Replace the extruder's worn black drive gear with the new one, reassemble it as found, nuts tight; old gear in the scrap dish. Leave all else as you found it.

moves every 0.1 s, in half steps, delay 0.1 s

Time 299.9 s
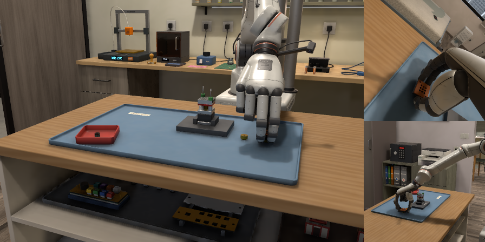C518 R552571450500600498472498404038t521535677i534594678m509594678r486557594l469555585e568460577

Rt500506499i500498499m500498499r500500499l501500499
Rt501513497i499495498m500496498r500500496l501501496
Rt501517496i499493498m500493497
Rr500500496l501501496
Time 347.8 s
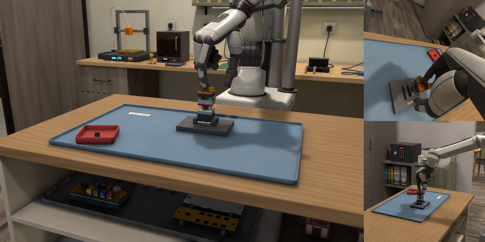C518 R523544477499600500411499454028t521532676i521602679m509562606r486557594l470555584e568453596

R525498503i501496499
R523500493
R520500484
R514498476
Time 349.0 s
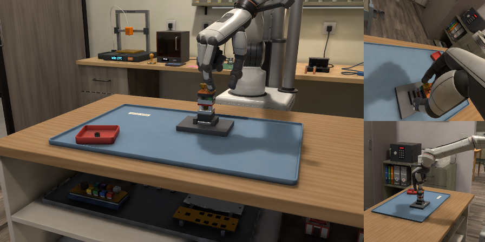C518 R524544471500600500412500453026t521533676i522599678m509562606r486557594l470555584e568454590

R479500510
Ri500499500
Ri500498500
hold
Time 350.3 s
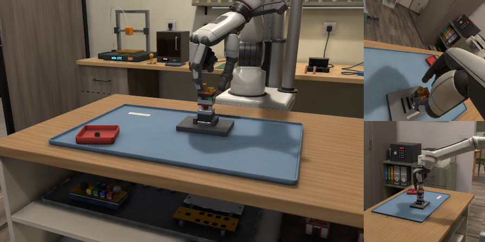C518 R519545471492600496412491454028t521532676i521601678m509562606r486557594l470555584e568454591

hold
hold
Rt500504500i500493499
hold
Ri500494500
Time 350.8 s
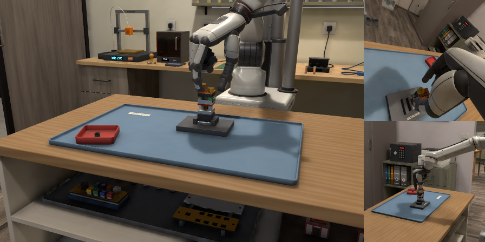C518 R518545470491599495412489454026t521533676i521599678m509562606r486557594l470555584e568454592

Rt500503500i500496500
Rt500503500i500496500
Rt500503500i500495500
Rt500503500i500495500
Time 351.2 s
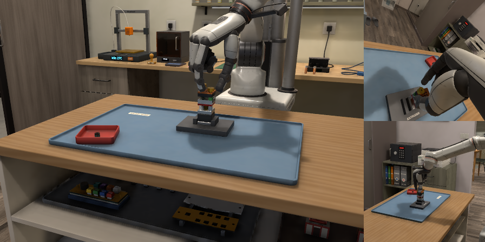C518 R518545470491599495412489454018t522538676i522593678m509562606r486557594l470555584e568454592

Rt500504500i501495500
Ri501495500
Rt499504500i500495500
Rt500504500i500495500
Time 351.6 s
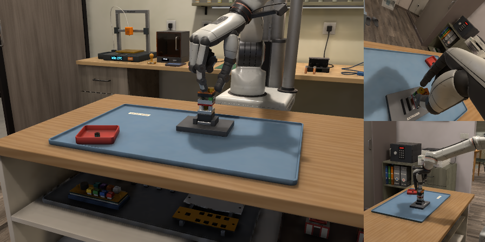C518 R518545470491599495412489454010t522542676i523586678m509562606r486557594l470555584e568454592

Rt500504500i500495500
Rt500504500i501495500
Rt500501500i500498499
Rt500507498i501492497m500500498r500500498l500500499
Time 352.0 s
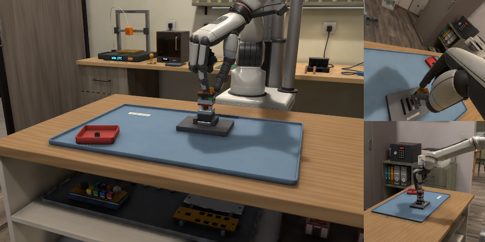C518 R518545470491599495412489454005t521546677i523582679m509562606r486557594l470555584e568454592

Rt501514496i502485495m500499495r500500496l500500496
Rt502518494i503481493r500500496l501501496
Rm500500495r500500496l501501496
Rt502518495i503481493m500500495r500500496l501501496
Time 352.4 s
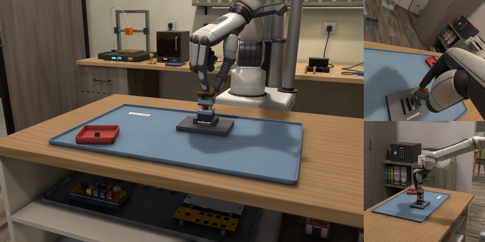C518 R518545470491599495412489454003t521547676i523581678m509561602r486557590l470556581e568454592

Rr500500496
Rm500500496r500501496l500501497
Rm500500496r500501496l500501497
hold
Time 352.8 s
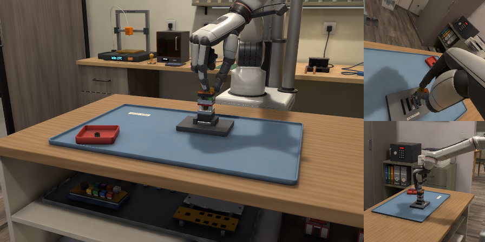C518 R518545470491599495412489454002t521547676i523580678m509561597r486557585l470557577e568454592

R500498504500502500500m500500496r499501497l500501497
R500498504500508500500
R500498504500514500500m500501497r499502498l500501498
R498498502500520500500
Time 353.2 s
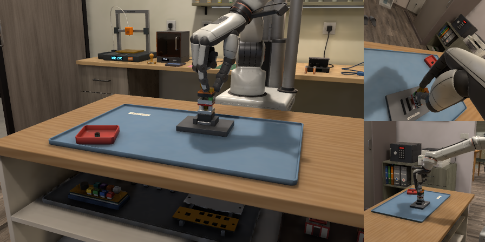C518 R518545471490599495410489457002t521548676i523581678m509562592r486558581l469558573e568454591

R498498502500526500500m500502498r500502499
R500498504502528500500
R500500504502530500500t502516495i503484494r500502499
R500500504500530500500t502518494i503481493
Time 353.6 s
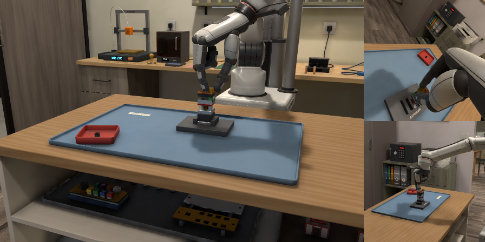C518 R518545471490599497404490476004t521547676i523580678m509564590r486560580l469559572e568456586

R500498504500530500500
R498498502502528500500
R498500502502530500500
R498500504502530500500
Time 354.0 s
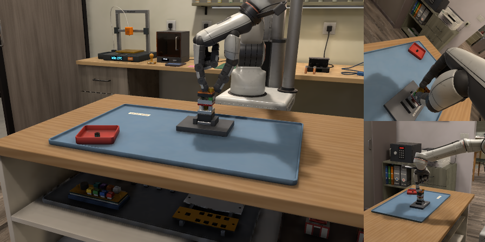C518 R518545471490599499401490498004t522547676i523580678m509564589r486561580l469559572e568459578

R500500504502530500500
R498500502500530500500
R498500502500528500500
R498500504502526500500
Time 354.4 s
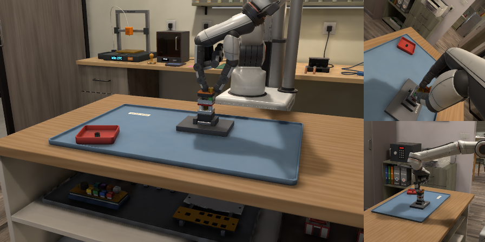C518 R518545471490599502403490521004t522547676i523580678m509564589r486561580l469559572e568463570

R498500504502522500500
R498500502502516500500
R498500504500510500500
R498500504500504500500
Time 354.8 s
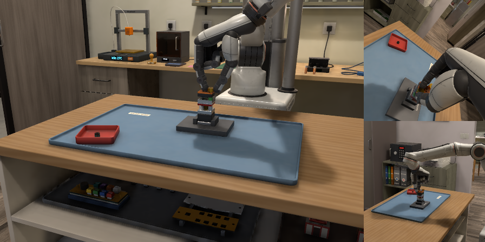C518 R518545471490599504407490535004t522547676i523580678m509564589r486561580l469559572e567467564

hold
hold
R498498502
hold
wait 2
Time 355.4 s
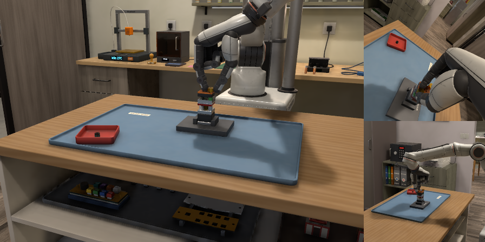C518 R518545471490599504407490536004t522547676i523580678m509564589r486561580l469559572e567468563

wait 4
Rt501513496i502488496
Rt500504499i500496499
Rt500499500i500501500
Rt500499500i500501500
Rt500499500i500502500r501500500l499500500
Rt500498500i500502500
R500498502t500494500i499509500m500500503r500499502l500499502
Rt500488500i498515500m500497506r499496505l501498505
Rt500488500i499516500m500496508r499497509l502496506
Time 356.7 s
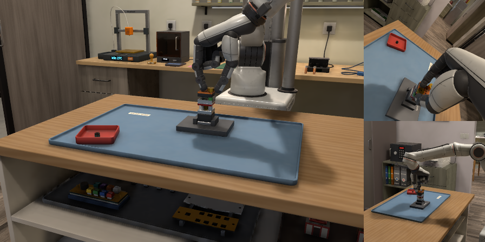C518 R518545471490599504407490536011t521542677i523584678m509564590r487561580l468559572e567468563

Rt500494500m499500507r499500506l501498507
Rt500499500i500504500m499501506r500500504l501500505
Rt500501500m500501507r500500503l500501504
Rt500501500m500499505r500500503
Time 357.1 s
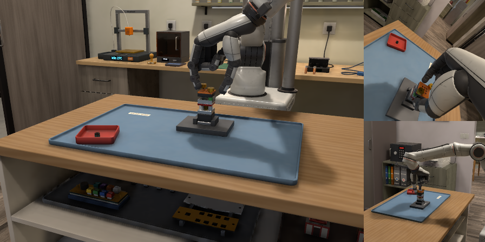C518 R518545471490599504407490536028t521531677i522600678m509562599r486559588l469555580e567468563

Rm500500503r500500503l501500502
Rm500500502r500500503l501500502
Rr500499502
hold
Rr500499501
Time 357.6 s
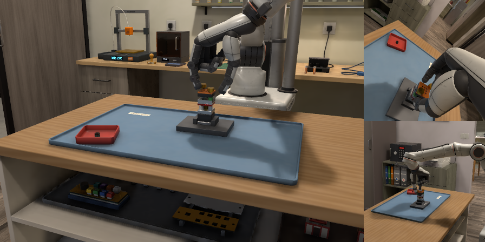C518 R518545471490599504407490536027t521532677i522600678m509561605r486558593l470556584e567468563

R498498504500494500500l500499500
R498498504500486500500
R500496504500478500500
R500498504500474500500
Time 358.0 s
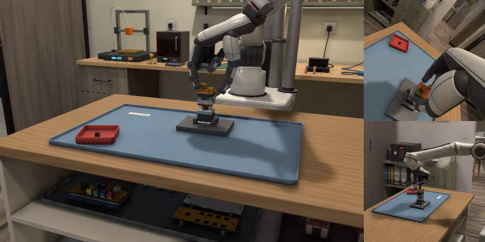C518 R518545471490599504406489531027t521532677i522600678m509561605r486557594l469555585e567467565

R500496504498470500500
R500496502498466500500
R500496502498464500500
R500498504500464498500
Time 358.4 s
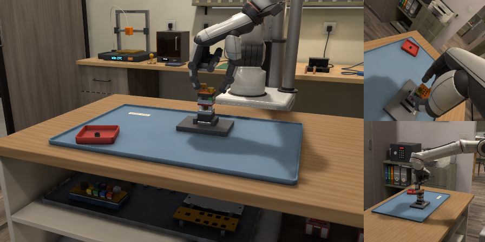C518 R518545471489599501401489506027t521532677i522600678m509561605r486557594l469555585e568462573

R498496504500466500500
R498496504498466500500
R500498504498466500500
R500498504498466498500
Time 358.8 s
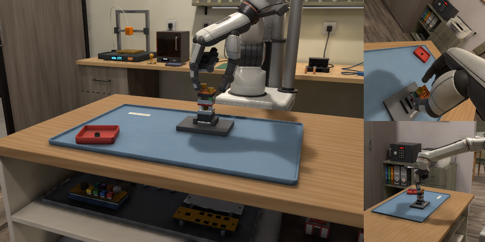C518 R518545471490599499403490479027t521532677i522600678m509561605r486557594l469555585e568457582

R498498502498468498500
R498498502498474500500
R498498504498480500500
R500498504498484500500
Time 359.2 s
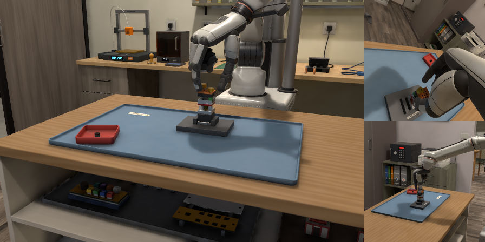C518 R518545471490599496410490458027t521532677i522600678m509561605r486557594l469555585e568455590

hold
hold
Ri500499500
Rt500505500i500495500
hold
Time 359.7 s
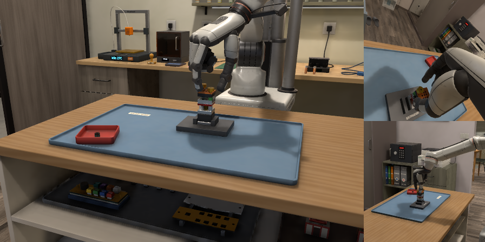C518 R518545471490599495412489453027t521532677i522600678m509561605r486557594l469555585e568454592

Ri500494500
Rt500504500i500494500
Rt500504500i500494500
Rt500504500i500494500
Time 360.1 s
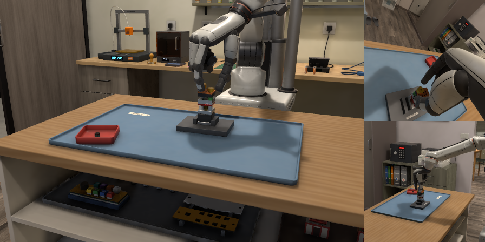C518 R518545471490599495412489453018t521538677i522594678m509561605r486557594l469555585e568454592

Rt500504500i500494500
Rt500504500i500494500
Rt500504500i501494500
Rt500504500i501494500
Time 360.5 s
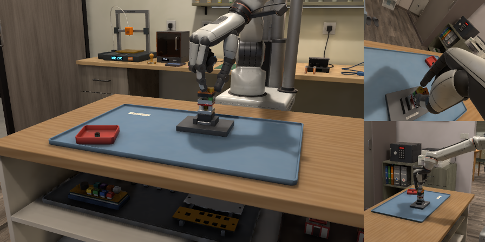C518 R518545471490599495412489453009t522543677i522586679m509561606r486557594l469555585e568454592

Rt500504500i501494500
Rt500504500i500499499
Rt500503499i501493498
Rt501511497i502486496m500500496r500501497l501501497
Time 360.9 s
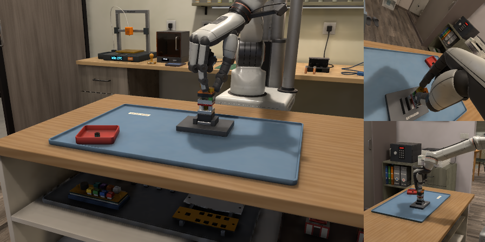C518 R518545471490599495412489453004t522547677i523583679m509561606r486557594l469555585e568454592

Rt501517494i503479493m500499495r500500496l501501496
Rt501519494i503478492m500500495r500500496
Rm500500495r500500496l501501496
Ri504479492m500500495r500500496
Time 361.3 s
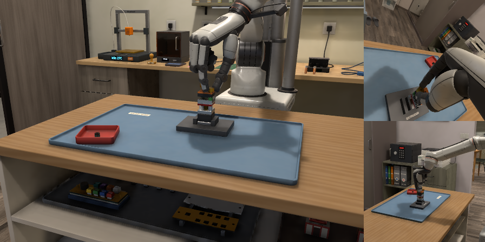C518 R518545471490599495412489453002t522548676i523581679m509561600r486557590l470556581e568454592

Rm500500496r500501496l501501497
Rm500500496r500501496l500501497
Rm500500496r500501496l500501497
R500498502500502500500m500500496r499501496l500501497
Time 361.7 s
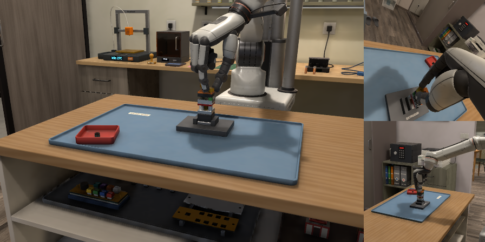C518 R518545471490599495412489454002t522548676i523581679m509562595r486558585l470558576e568454592

R500498502500508500500m500501496r499501496l500501497
R500498502500514500500
R500498502500520500500t502519494m500502498r500502498
R500498502500524500500
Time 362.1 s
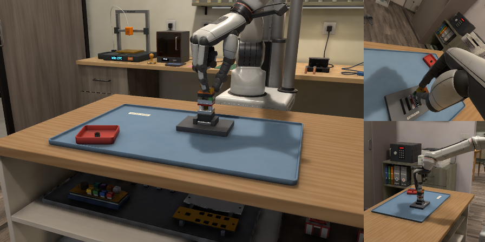C518 R518545471490599496410489459002t521548676i524580679m509563590r486559581l469559573e568454590

R502500502500528500500
R502500502500530500500
R500500502502530500500
R500498502502530500500t506519494r499501499
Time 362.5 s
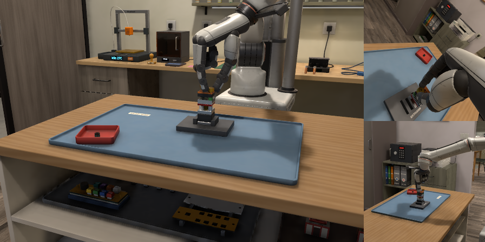C518 R518545471490599497402489481003t519548676i524581679m509564589r486560580l469559573e568456584

R500500502500530500500
R500500502500530500500
R500500502502530500500
R500500502502530500500
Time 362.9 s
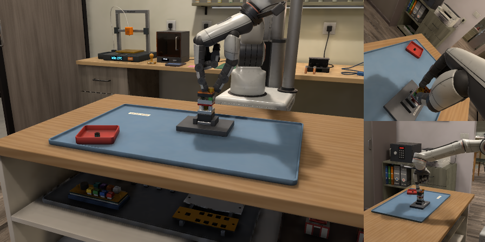C518 R518545471490599500401490504003t519548676i524581679m509564589r485561579l469559573e568460577

R500500500500530500500
R500500500500528500500t508519494
R500500500502526500500
R500500502502522500500
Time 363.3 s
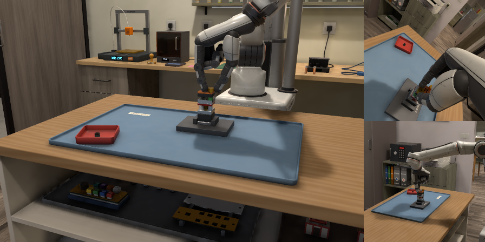C518 R518545471490599502404490526003t518548676i524580679m509564589r485561579l469559573e568464569

R500500502500516500500
R500500500500510500500t510519494i502480492
hold
hold
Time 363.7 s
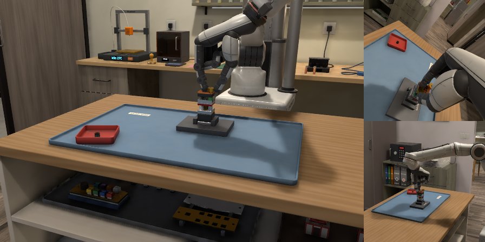C518 R518545471490599504407490536003t519548676i523581679m509564589r485561579l469559573e567468564

hold
R500498502500500500500
hold
hold
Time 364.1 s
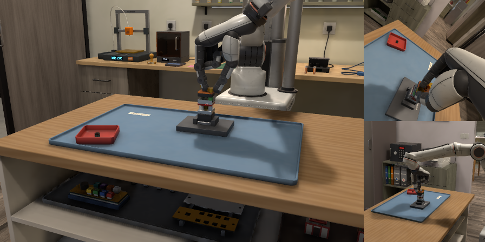C518 R518545471490599504407490536003t523548676i523581678m509564589r485561579l469559573e567468564

hold
hold
R500498502t503519494
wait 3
Rt501512497i502487496
Rt500503499i500497499r501500500l499500500
Rt500499500i500501500
Rt500499500i500501500
Rt500498500i500501500
Rt501497500i500502500r499500500l501500500
Rt500493500i499509499m500500503r499499502l502499503
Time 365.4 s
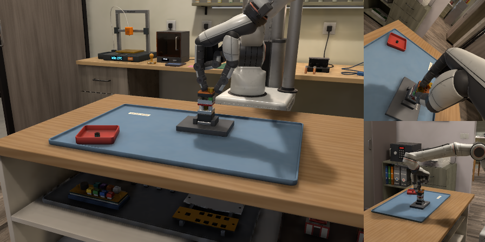C518 R518545471490599504407490536007t523546676i522584679m509564590r486560579l468559572e567468564

Rt499488500i499516498m500501506r500496505l501499504
Rt498488500i499515499m500499507r500498508l501499504
Rt498493500m500496507r500499505l502496505
Rt499498500i500502501m499497507r500500503l501497505
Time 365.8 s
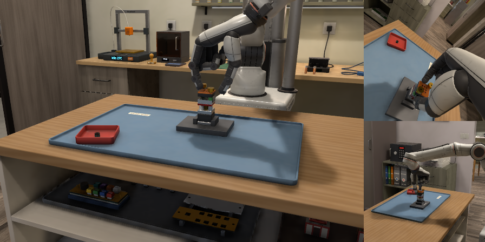C518 R519545471490599504407490536025t522535676i522598677m509564595r486557585l469558576e567468564

Rm499500507r500500503l501498504
Rr500500503
Rm500501503r500500503l501500502
Rm500500502r500500503l500500502
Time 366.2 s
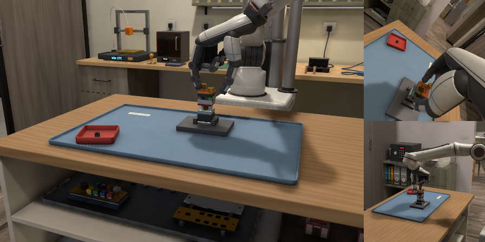C518 R518545471490599504407490536028t521532676i522601678m509562604r486557590l470555582e567468564

Rr500500503
Rl500501502
R498498502
R498498500500492500500r500500501
R498498500500484500500
R498496502500478500500
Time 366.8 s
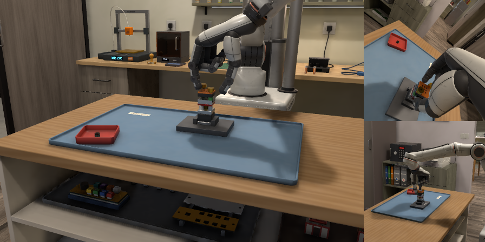C518 R518545471490599504406489533027t521532676i522601678m509561605r486557594l470555585e567467564

R498496502498474500500
R500496502498470498500
R500496502500466498500
R498496502498466500500
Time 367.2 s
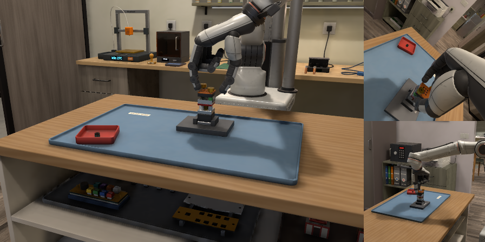C518 R518545471490599502402490518027t521532676i522601678m509561605r486557594l470555585e568463571

R498498504498466500500
R498496504498466500500
R498496502498466500500
R498498502498464500500
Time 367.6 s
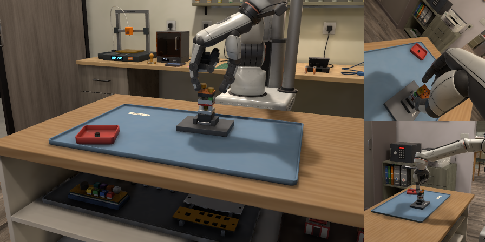C518 R518545471490599499401490488027t521532676i522601678m509561605r486557594l470555585e568458580

R498498502498466500500
R498496504498470500500
R498498504498474500500
R498498502498480498500
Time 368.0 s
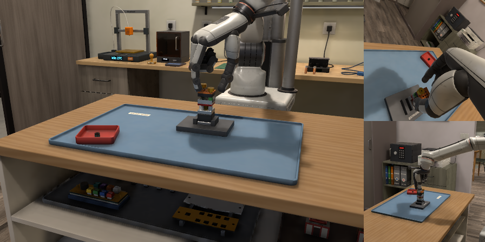C518 R518545470490599497408490463027t521532676i522601678m509561605r486557594l470555585e568455588

R498498502500486498500
R498498502
R500498502498498500500
hold
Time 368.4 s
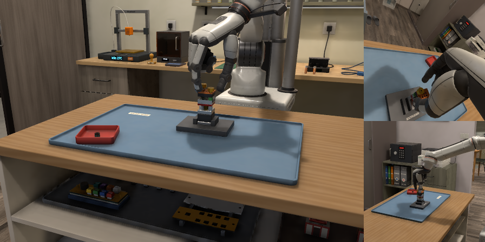C518 R518545470491600496412490453027t521532676i522601678m509561605r486557594l470555585e568454591

hold
hold
R500498504
R501498506
hold
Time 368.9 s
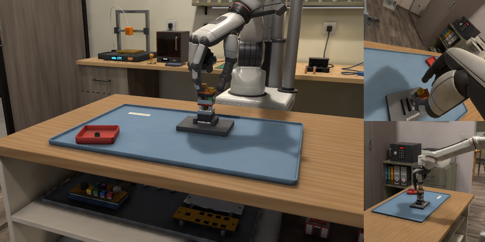C518 R518545470491599495412490453027t521532676i522601678m509561605r486557594l470555585e568454592

hold
hold
Rt500504500i500494500
hold
Rt500504500i500494499
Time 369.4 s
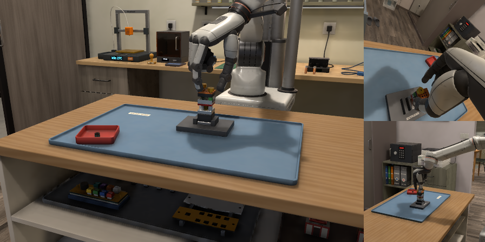C518 R518545471491599495412490453024t522534676i522598678m509561605r486557594l470555585e568454592

Rt500503500i500494499
Rt500503500
Rt500503500
Rt500504500i500497500
Rt500504500
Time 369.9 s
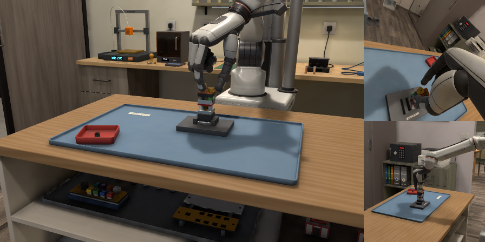C518 R518545471491599495412490453017t522538676i522591678m509562605r486557594l470555585e568454592

Rt500504500i500497500
Rt500504500i500497500
Rt499504500i499497500
Rt500504500i500497500
